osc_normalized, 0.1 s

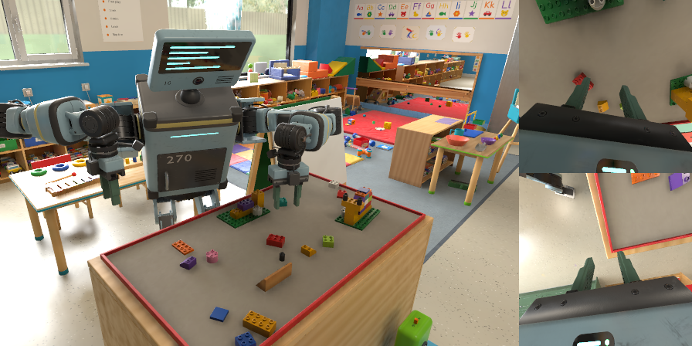R 449 -289 167, 1 0 -100, 92 39 0, 42. L 539 193 109, 1 0 -100, 3 100 0, 54. Base. Camera 1383 -243 598, -85 35 -38, 37 93 2

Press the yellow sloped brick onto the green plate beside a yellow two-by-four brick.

[0.000, 0.000, 0.000, 0.000, 0.000, 0.000, 0.23, 0.048, 0.006, -0.007, -0.001, -0.002, 0.211, 0.01, 0.000, 0.000, 0.000]
